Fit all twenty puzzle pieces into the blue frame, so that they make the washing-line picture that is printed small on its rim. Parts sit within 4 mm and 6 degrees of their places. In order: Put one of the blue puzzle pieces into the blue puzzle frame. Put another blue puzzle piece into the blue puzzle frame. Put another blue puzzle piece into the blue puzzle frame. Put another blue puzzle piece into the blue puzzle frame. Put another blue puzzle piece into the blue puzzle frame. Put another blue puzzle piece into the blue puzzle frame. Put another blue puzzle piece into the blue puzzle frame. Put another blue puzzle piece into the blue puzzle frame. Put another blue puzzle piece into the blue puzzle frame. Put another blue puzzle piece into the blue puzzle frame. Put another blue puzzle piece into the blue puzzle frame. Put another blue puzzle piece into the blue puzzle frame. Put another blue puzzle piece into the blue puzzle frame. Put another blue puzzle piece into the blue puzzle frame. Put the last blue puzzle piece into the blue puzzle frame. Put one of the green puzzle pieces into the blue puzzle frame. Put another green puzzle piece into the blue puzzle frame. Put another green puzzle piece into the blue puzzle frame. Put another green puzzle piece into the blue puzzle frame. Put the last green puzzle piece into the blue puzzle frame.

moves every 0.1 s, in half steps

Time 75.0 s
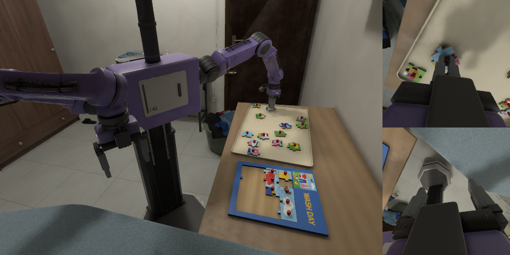C530 R448588358500600500416500446094e366531372 L617652566500600500510500401011e574544518

L482440447500512500500
L469448409500516500500
L460462377500520502500
L452480355500524502500
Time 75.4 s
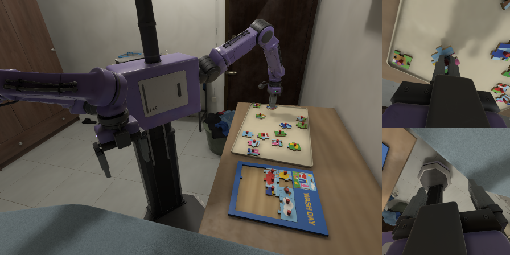C530 R448589357500600500416500446094e366531372 L612643549501600500500500400011e572530508

L450492348500526502500
L448500348500524502500
L450500348500524502500
L450500348498524502500
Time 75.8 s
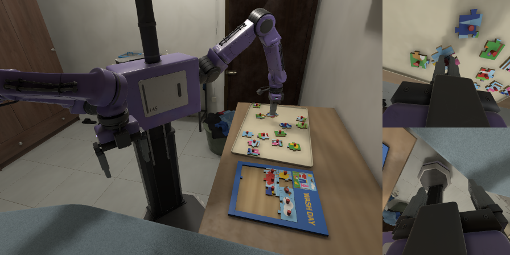C530 R448589357500600500416500446094e366531372 L603643522501600501484501401011e568519494

L450500348498524502500
L450500348498524502500
L450500348500524500500e466478417
L450500348500524500500e463482413
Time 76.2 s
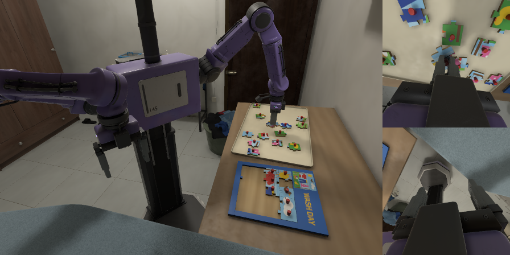C530 R448588357500600500416500446094e366531372 L595643494501600501470501405011e562513480

L450500348498524500500e459488413
L450500348498524502500e454492415
L450500348498526502500
L450500348498524502500
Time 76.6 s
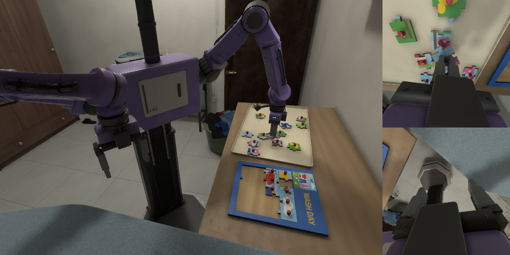C530 R448589357500600500416500446094e366531372 L587643466500600501455501411011e554511464

L450500348498524500500
L450500348498524500500
L450500346498524500500
L450500346498524502500
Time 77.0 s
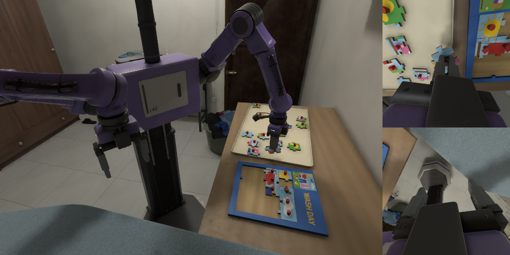C530 R448589357500600500416500446094e366531372 L578643439501600501442501418011e542512448

L450500346498524502500
L452500347498524502500e428532434
L452500347498524500500e438534444
L451500344498524500500e463532459
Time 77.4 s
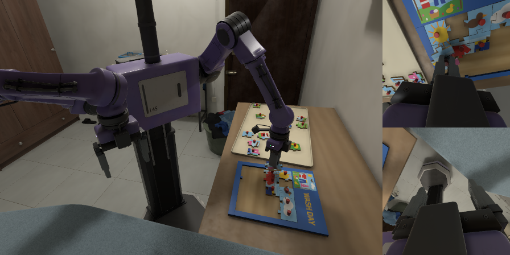C530 R448589357500600500416500446094e366531372 L570643412500600501431501428011e529518436

L450502348498524500500e495532474
L456510363498524500500e513538476
L463520381498522500500e517544476
L475530411498518500500e519548477
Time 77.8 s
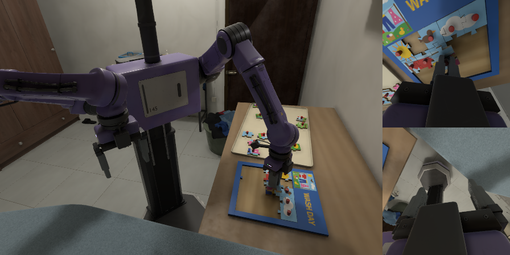C530 R448589357500600500416500446094e365531372 L562646387500600501421501439011e529525431

L484538439498514500500
L491534468
L496526486498504500500
L500514496
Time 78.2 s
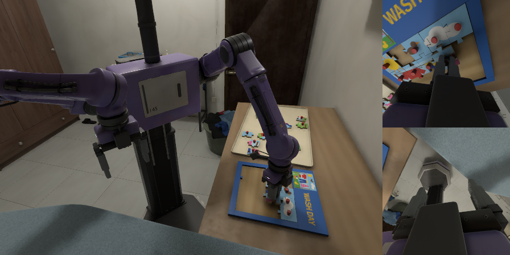C530 R448589357500600500416500446094e365531372 L560651381500600500418500443011e531532427

hold
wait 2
L500502500500502500500
L500504500
L500508500
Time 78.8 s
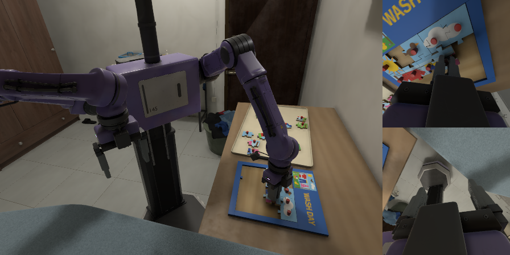C530 R448589357500600500416500446094e365531372 L560652381500600500417500444011e531533427

L500510500
L500514500
L500516500
L500512500
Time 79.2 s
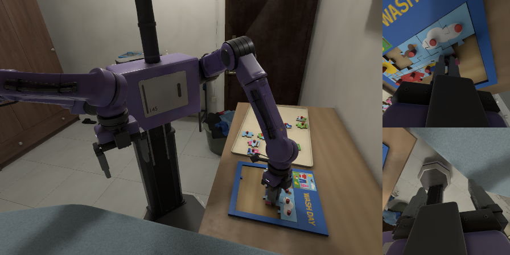C530 R448589357500600500416500446094e365531372 L560655381500600500417500444011e532534426

hold
hold
L500502502500500500519
hold
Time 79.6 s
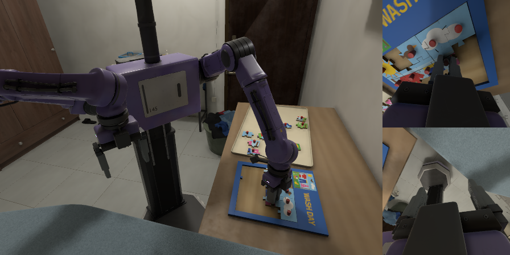C530 R448589357500600500416500446094e365531372 L560655381500600500417500444030e532535426

L500500500
hold
L500496500
L502486502500498500500
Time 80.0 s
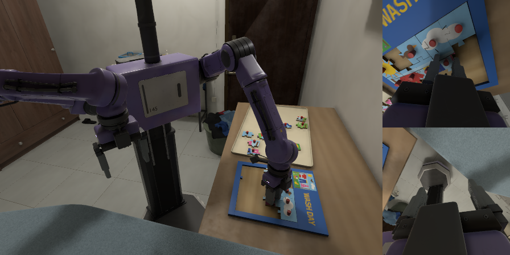C530 R448589357500600500416500446094e366531372 L560655381500600500417500444030e532535426

L504470506500494500500
L513452522500486500500
L527442545500478500500
L548448577500468500500
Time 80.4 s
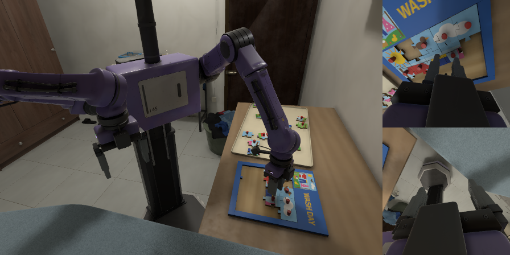C530 R448589357500600500416500446094e366531372 L563647387501600500423500436030e531528429

L565462604500460502500
L576480622500456502500
L580492628502454502500
L580498628502454500500
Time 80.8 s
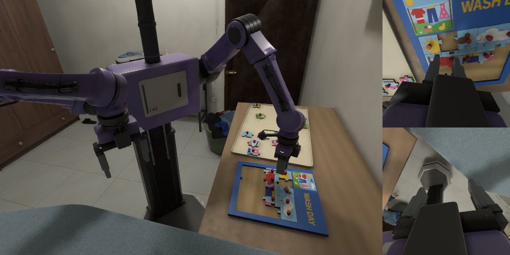C530 R448589357500600500416500446094e365531372 L577643409500600500444499417030e539520439

L580500628502452500500
L580500626500454498500
L580500628502454500500
L580500628502454500500
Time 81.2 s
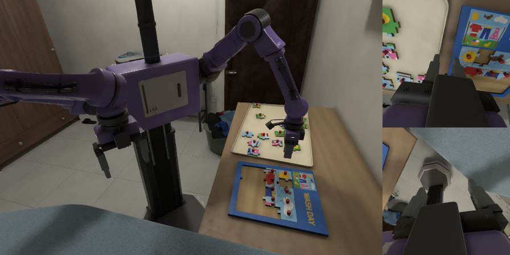C530 R448589357500600500416500446094e365531372 L591643432500600500470500405030e549517449

L580500628502454500500
L580500628500454498500
L580500626500454498500
L580500628500454500500e547516551
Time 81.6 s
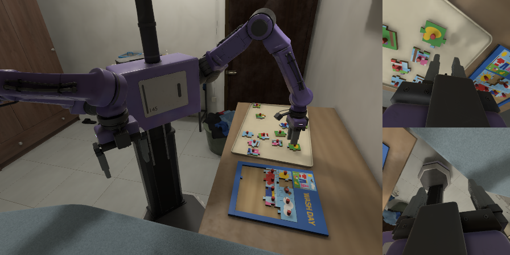C530 R448589357500600500416500446094e365531372 L605643456500600499499499400030e559517460

L580500628502454500500e545522549
L580500628502454500500e545526551
L580500626502452498500
L580500626500452498500
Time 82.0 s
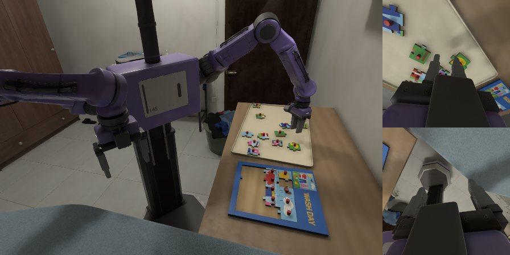C530 R448589357500600500416500446094e365531372 L620643479500600500529500404030e567522470

L580500628500454498500
L580500628500454500500
L580500628502454500500
L580500626502454500500
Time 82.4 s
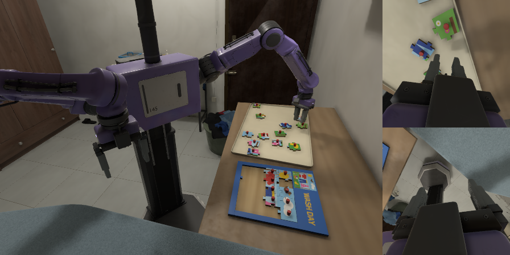C530 R448589357500600500416500446094e365531372 L634643503499600500556500417030e574530482

L578502624502454498500
L573508614500456498500
L563514600500458498500
L550522577500464498500
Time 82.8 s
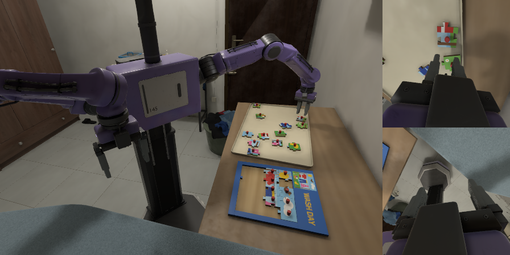C530 R448588357500600500416500446094e365531372 L646644524499600500576500435030e580544495

L536528553500472498500
L521528531500482498500
L512522512500490498500
L504512502
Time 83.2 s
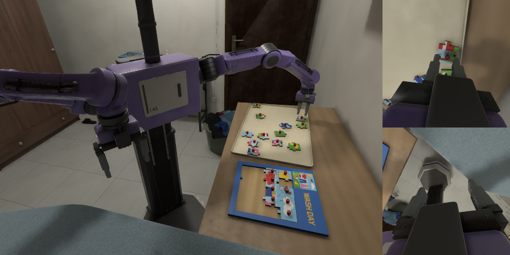C530 R448588357500600500416500446094e365531372 L650649529500600500583500444030e581554501

hold
L500502500
hold
hold
L500512498
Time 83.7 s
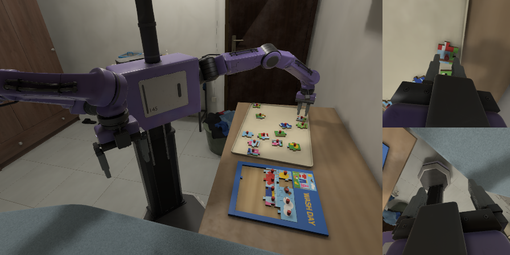C530 R448589357500600500416500446094e366531372 L650650529500600500583500444030e581555501

L502524498
L502532498
L502528500
L502518500
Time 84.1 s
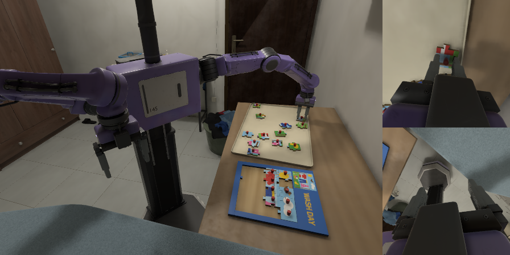C530 R448589357500600500416500446094e365531372 L650655529500600500583500444030e582559502

L500508500
hold
L500500498500500500470
hold
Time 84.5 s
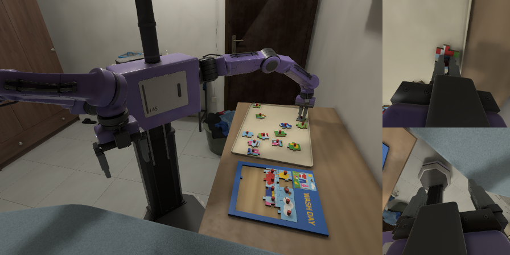C530 R448589357500600500416500446094e365531372 L650655529500600500583500444011e582560502

L500500500
hold
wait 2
L498484498500504500500
L496470494500510500500
